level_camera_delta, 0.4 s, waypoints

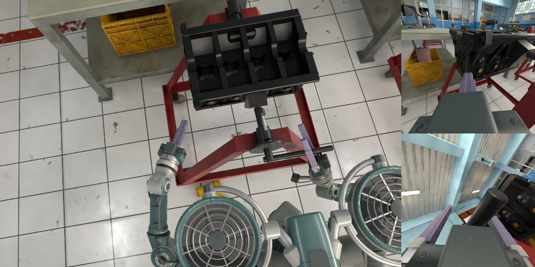R 261 936 275, -43 -60 67, 15 68 71, 80. L -112 1001 340, 30 21 93, 95 -14 -28, 0. Camera 1690, -6 96 29, 100 6 0

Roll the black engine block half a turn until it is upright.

R520498512497536505500 L503488501505501499500
